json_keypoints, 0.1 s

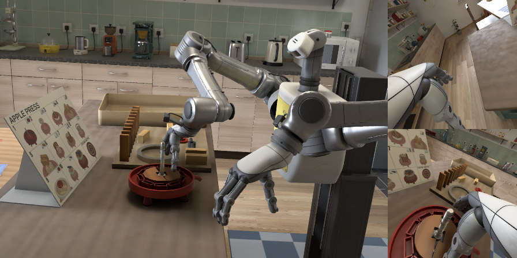R 505 84 113, 24 4 -97, 17 -99 0, 104, tips 8 -16 130, 25 119 131, 6 119 132, -11 123 125. L 342 577 211, 0 0 -100, -94 -34 0, 104, tips 9 10 133, 25 -112 135, 6 -113 135, -11 -113 131. Camera 507 1340 625, -6 -95 -31, -100 4 6
{"right": {"points": [475.6, 79.8, 229.4, 494.4, 145.3, 112.9, 515.5, 23.4, 113.4], "thumb": [8.1, -16.0, 129.7], "index": [24.9, 118.6, 131.1], "middle": [6.0, 119.2, 131.8], "ring": [-11.2, 123.2, 125.5]}, "left": {"points": [342.3, 576.7, 330.8, 284.2, 555.6, 210.8, 400.6, 597.5, 210.9], "thumb": [8.8, 10.0, 133.1], "index": [24.9, -112.4, 134.9], "middle": [6.5, -112.6, 135.3], "ring": [-11.3, -113.2, 131.3]}}

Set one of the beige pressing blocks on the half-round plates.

{"right": {"points": [462.7, 64.5, 239.7, 488.7, 125.1, 122.0, 489.4, 2.0, 123.2], "thumb": [7.7, -16.0, 129.6], "middle": [6.0, 118.6, 132.0], "ring": [-11.2, 120.2, 127.5]}, "left": {"points": [342.3, 576.3, 331.0, 284.2, 555.5, 210.9, 400.6, 597.4, 211.1]}}
